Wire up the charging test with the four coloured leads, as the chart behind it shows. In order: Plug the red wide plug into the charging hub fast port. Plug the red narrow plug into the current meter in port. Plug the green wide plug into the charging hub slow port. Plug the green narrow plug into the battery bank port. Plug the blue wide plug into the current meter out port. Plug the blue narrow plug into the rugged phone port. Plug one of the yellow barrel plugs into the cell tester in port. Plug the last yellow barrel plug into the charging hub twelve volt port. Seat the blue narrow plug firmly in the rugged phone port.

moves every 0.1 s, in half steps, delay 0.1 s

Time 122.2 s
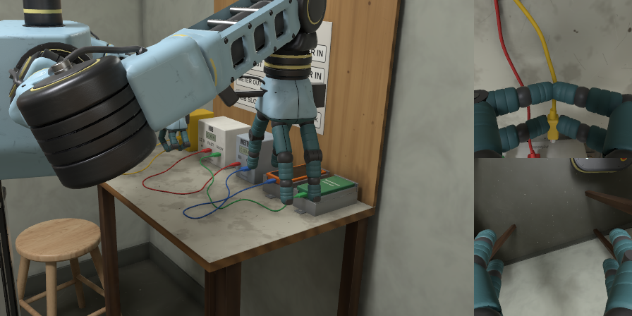C519 R518562406500600500471500596112t519434631i519566631m481566631r481434631e471530351 L459622614498600498447501585000t519505607i519495607m481490606r481510606e392539593

L533508530
hold
L506500501
hold
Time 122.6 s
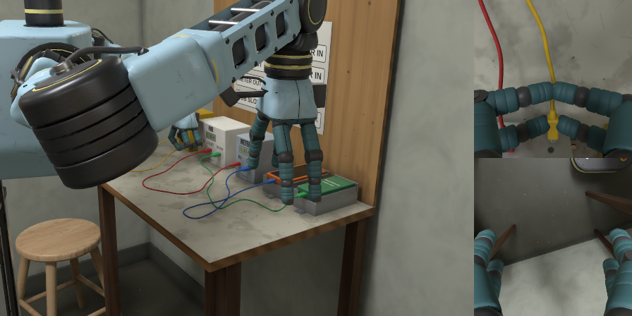C519 R519562406500600500471500596112t519434631i519566631m481566631r481434631e471530351 L465624622498600498441501581000t519505607i519495607m481490606r481510606e400542595

hold
hold
hold
hold
L498498498
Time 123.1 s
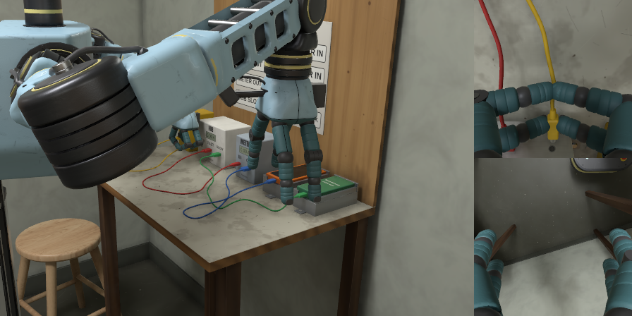C519 R518562406500600500471500596112t519434631i519566631m481566631r481434631e471530351 L465624622498600499441500581000t519505607i519495607m481490606r481510606e400542595

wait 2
L504502500500502502500
L509504505
L513504508
L515502510
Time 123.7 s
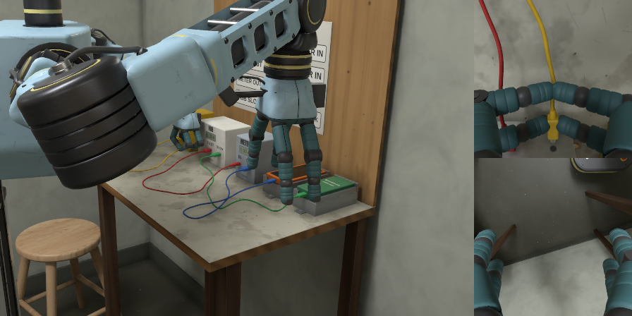C519 R518562406500600500471500596112t519434631i519566631m481566631r481434631e471530351 L466625623498600498442500581000t519505607i519495607m481490606r481510606e401542595

L513500510
L513498508
L515498510
L519500510
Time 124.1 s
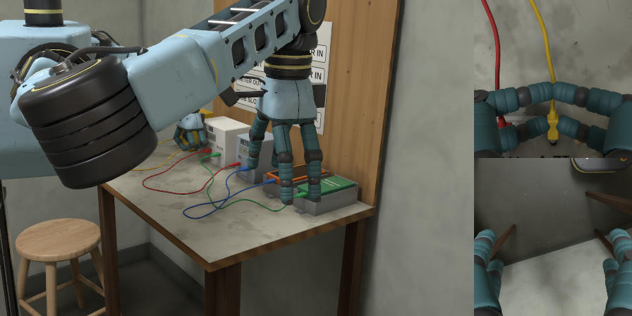C519 R518562406500600500471500596112t519434631i519566631m481566631r481434631e471530351 L469625624497600498442500581000t519505607i519495607m481490606r481510606e404543595

L521500512
L521500512
Li500517484
hold
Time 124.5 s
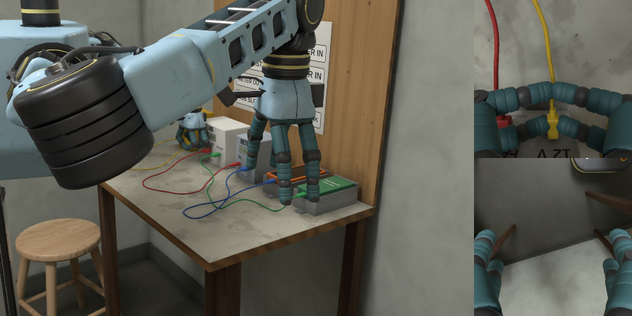C519 R518561406500600500471500596112t519434631i519566631m481566631r481434631e471530351 L470625626498600499442500581000t519505607i519494608m481490606r481511606e407544595

hold
hold
L504500500
L500500496
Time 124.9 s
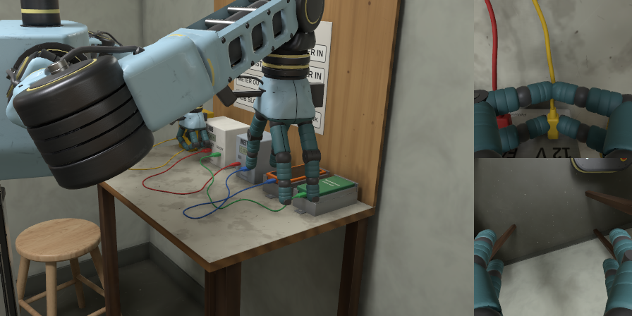C519 R518561406500600500471500596112t519434631i519566631m481566631r481434631e471530351 L471625626498600499442500581000t519505607i519494608m481490606r481511606e408544595

L498500496t500488490r500484486
Lt500489491m500515487
Lt500494494i500511489m500510492r500489491
Lt500505499i500498497m500500499r500499498
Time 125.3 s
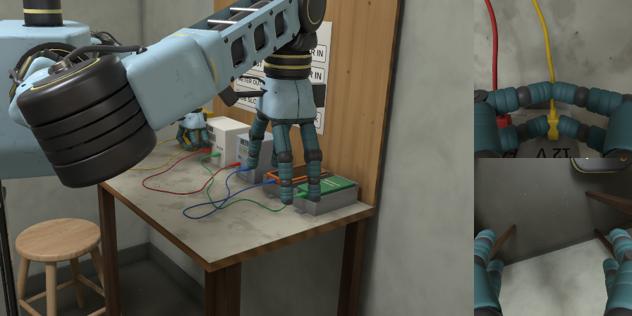C519 R518562406500600500471500596112t519434631i519566631m481566631r481434631e471530351 L470625626498600499442500581000t519505607i519494608m481490606r481511606e407544595

Lt500513501i500488501m500492502r500507502
Lt500514503i500486502m500490503r500508503
Lt500512503i500487503m500490503r500508503
L498500498t500505501i500494501m500495502
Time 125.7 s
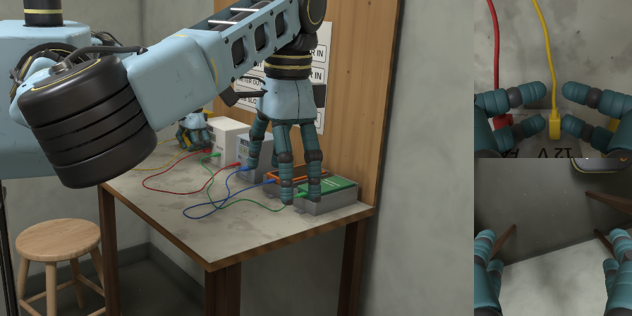C519 R519562406500600500471500596112t519434631i519566631m481566631r481434631e471530351 L471625625498600498442500581016t519517609i519484608m481483608r481517608e407544595

Lt500501500r500502500
L496498498
L493484493t500499500r500499500
L487466488
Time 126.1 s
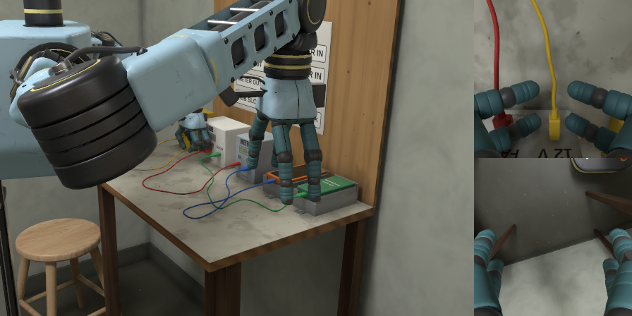C519 R518562406500600500471500596112t519434631i519566631m481566631r481434631e471530351 L470625625498600498442500581023t519520609i519481609m481481609r481520609e407544595

L485438470
L490422450
L520430418
L553452393m500501500
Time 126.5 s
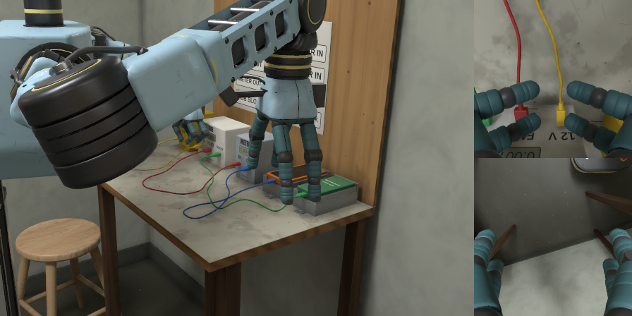C519 R518562406500600500471500596112t519434631i519566631m481566631r481434631e471530351 L469616620498600499442500581022t519519609i519481609m481480609r481519609e401541595

L581476374
L594490368
L596496366500500498500e581512499
L594498366
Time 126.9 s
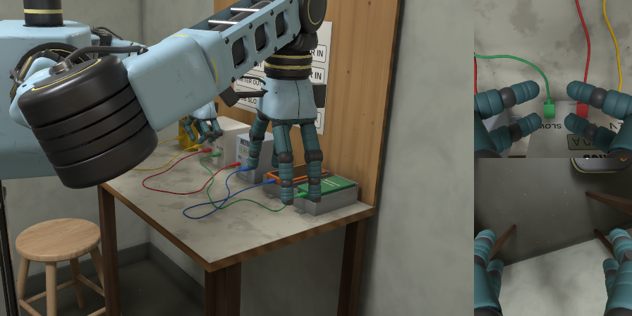C519 R519562406500600500471500596112t519434631i519566631m481566631r481434631e471530351 L482611600497600499442499581022t519519609i519481609m481481609r481519609e406542595

L594498368
L594498368
L596498368500500496500
L596498366
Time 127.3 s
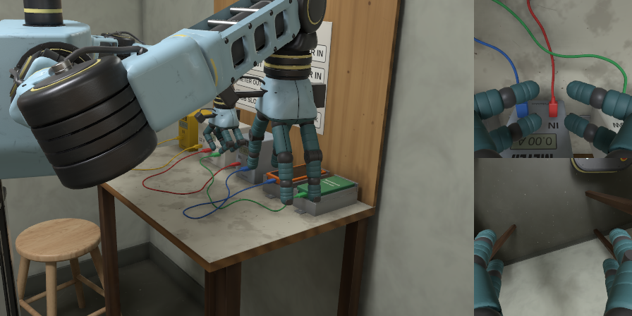C519 R518562406500600500471500596112t519434631i519566631m481566631r481434631e471530351 L497611579498600500442499581022t519519609i519481609m481481609r481519609e422544593

L596500366e616512451
L591508372m500501500r500499500
L576536396t500498498i500503498m500504498r500496498
L555566424t500499500i500501500m500501500r500499500
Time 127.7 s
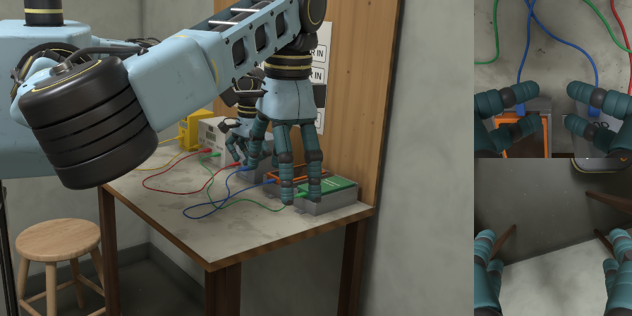C519 R519562406500600500471500596112t519434631i519566631m481566631r481434631e471530351 L513612557499600500442499581022t519519609i519481609m481482609r481519609e441547586

L529576457t500497499i500504498m500504498r500496498
L510566481t500495498i500507497m500507496r500493496
L500542496t500500501i500500501m500499501r500500501
Lt500501501
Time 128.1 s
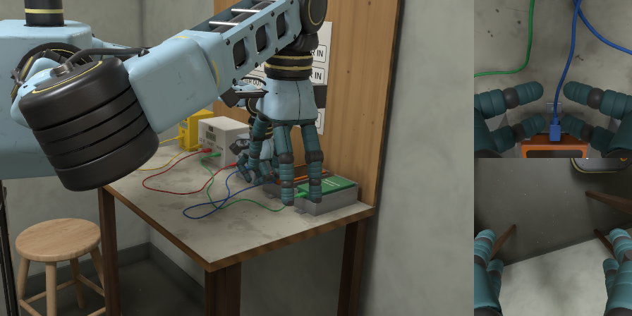C519 R519562406500600500471500596112t519434631i519566631m481566631r481434631e471530351 L519623549499600500442499581014t519515607i519485607m481487607r481514607e450552579

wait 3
Lr500501500
hold
L498500504
hold
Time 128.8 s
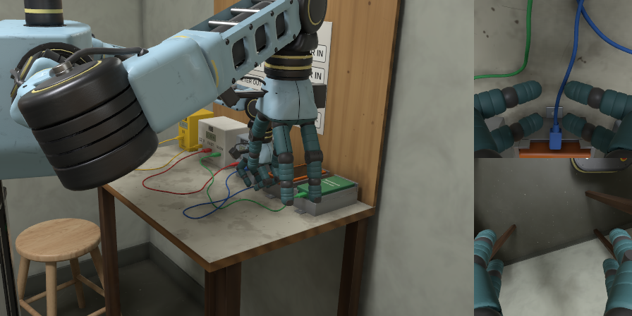C519 R519562406500600500471500596112t519434631i519566631m481566631r481434631e471530351 L519625549500600500442500581018t519517609i519483609m481483609r481517609e450553578

hold
L496498502
hold
hold
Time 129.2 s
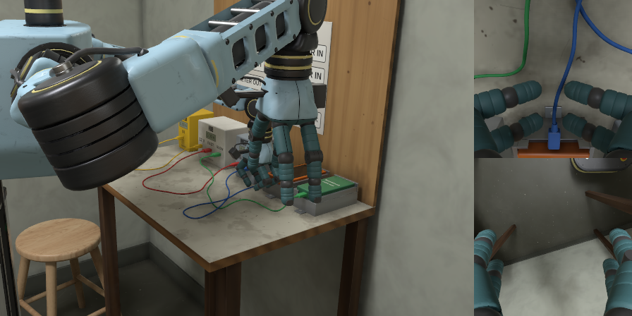C519 R519562406500600500471500596112t519434631i519566631m481566631r481434631e471530351 L519625550500600500442500581018t519517609i519483609m481483609r481517609e450554579

hold
Lt500495500i500505500m500505500r500495500
L500500502
L500502504t500495500i500505500m500505500r500495500
L500502504t500499499i500502499m500502499r500498499
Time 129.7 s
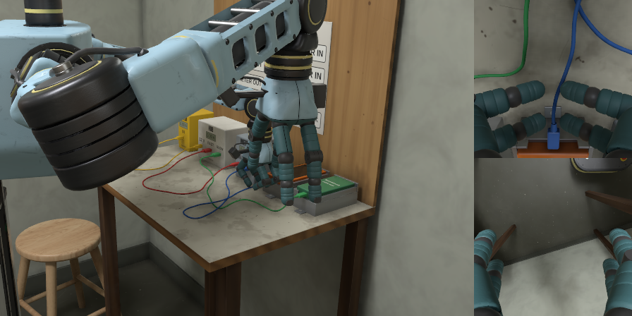C519 R519562406500600500471500596112t519434631i519566631m481566631r481434631e471530351 L519625550500600500442500581011t519513609i519486609m481486609r481514609e450553579

L500500504t500497498i500505497m500505497r500495497
Lt500499500i500502499m500502499r500498499
L500498502t500497498i500504497m500505497r500495497
L504500504t500501502i500499502m500499502r500501502
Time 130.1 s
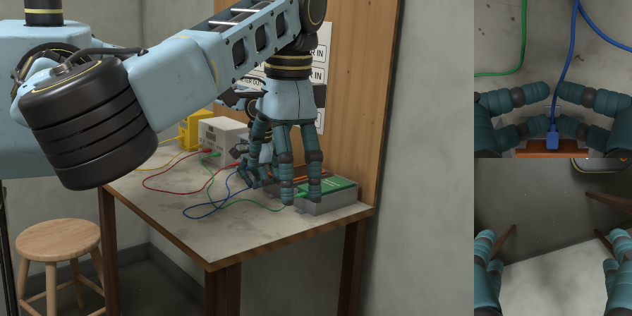C519 R519562406500600500471500596112t519434631i519566631m481566631r481434631e471530351 L519625550500600500442500581005t519511608i519490607m481490608r481510608e450554579

L505500507t500501501
L507500507
L507500507
L507498507
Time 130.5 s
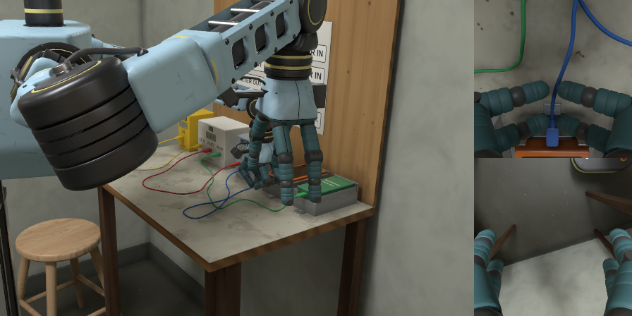C519 R518562406500600500471500596112t519434631i519566631m481566631r481434631e471530351 L520625551500600500442500581006t519511609i519489609m481489609r481511609e450554578

L505498507
hold
Lm500500499r500500499
Lm500501499r500499499
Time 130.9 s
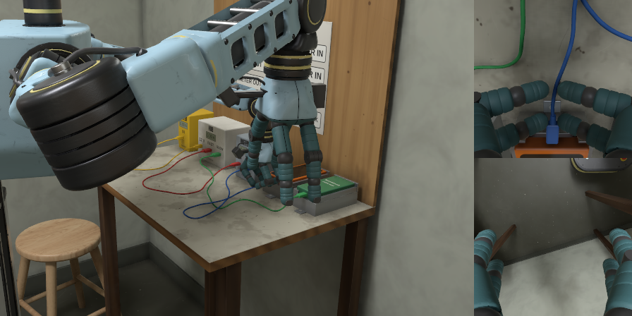C519 R518562406500600500471500596112t519434631i519566631m481566631r481434631e471530351 L521625552500600500442500581006t519511609i519489609m481488610r481512610e451554578

hold
L500500502m500502498r500498498
hold
Lr500497498
L502498502m500503498
Lt500495500i500505500m500501499r500499499
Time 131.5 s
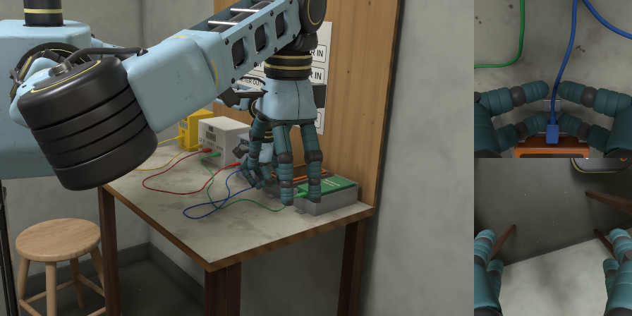C519 R518562406500600500471500596112t519434631i519566631m481566631r481434631e471530351 L521625552500600500442500581006t519511609i519489609m481487609r481513609e451554578

hold
Lt500495500i500505500m500501500
Lt500495500i500505500m500501500
L500498502t500495500i500505500r500499500
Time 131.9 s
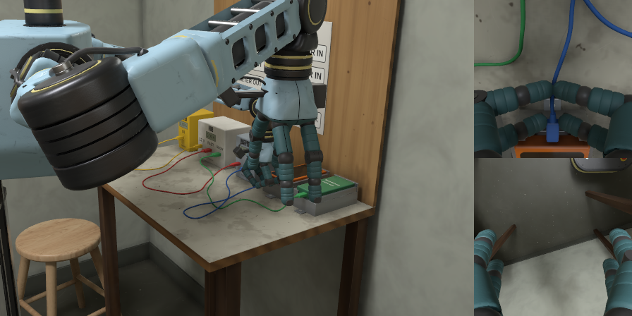C519 R519562406500600500471500596112t519434631i519566631m481566631r481434631e471530351 L522625552500600500442500581000t519507609i519493610m481487610r481513609e451554577

L502498504t500495499i500506499
L503500506t500494498i500507498
L503500506t500496497i500506495m500505497r500496497
L503500506t500493493i500511490m500511493r500490493
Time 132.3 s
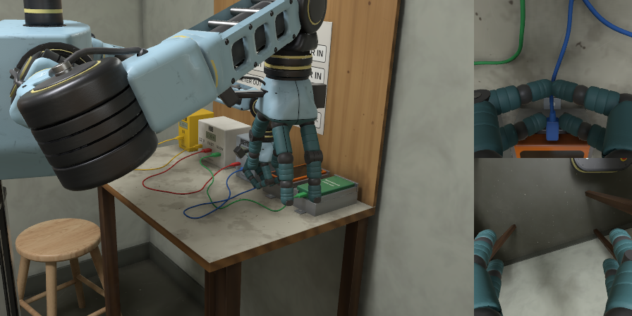C519 R518562406500600500471500596112t519434631i519566631m481566631r481434631e471530351 L522625552500600500442500581000t519505611i519493612m481487610r481513610e451554577

Lt500490490i500516485m500515489r500485489
Lt500489490i500516485m500515489r500485489
hold
hold
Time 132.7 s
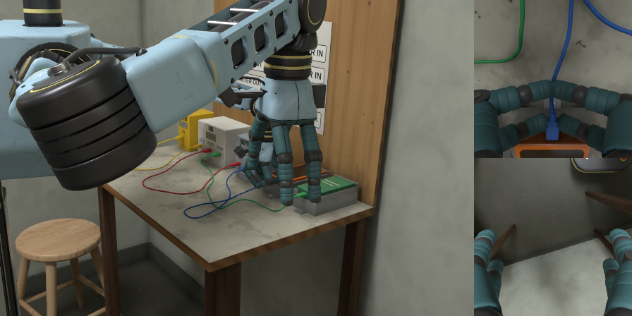C519 R518562406500600500471500596112t519434631i519566631m481566631r481434631e471530351 L522625553500600500442500581000t519505610i519494611m481488609r481511609e452554577

L502500504500498500500t500490491
L502502504
L503504506
hold
L505502509
